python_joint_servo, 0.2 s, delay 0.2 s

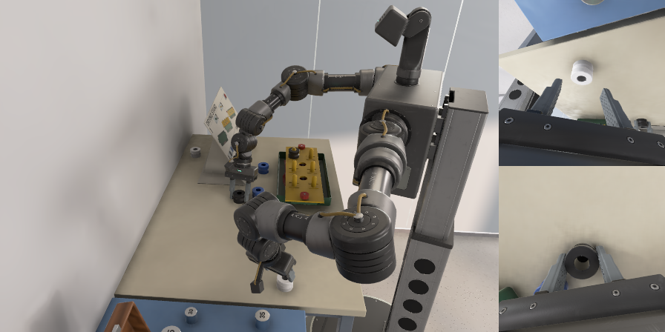R joints 90 -10 -118 66 -49 14 76, 539 99 18, -2 26 -97, 100 10 0, 46. L joints 88 100 -103 123 -70 21 14, 242 457 88, -7 -49 -87, 99 -16 1, 62. Torso joints 770. Base. Camera -10 1181 838, 37 -79 -49, -90 -43 0
right.servo_j([1.563, -0.176, -2.059, 1.155, -0.859, 0.249, 1.334])
right.gripper.move(0.046)
left.servo_j([1.535, 1.743, -1.796, 2.153, -1.218, 0.371, 0.245])
left.gripper.move(0.062)
torso.move(0.770)
base.move(0.000, 0.000, 0.000)

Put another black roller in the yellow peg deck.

right.servo_j([1.576, -0.169, -2.050, 1.170, -0.867, 0.251, 1.338])
right.gripper.move(0.034)
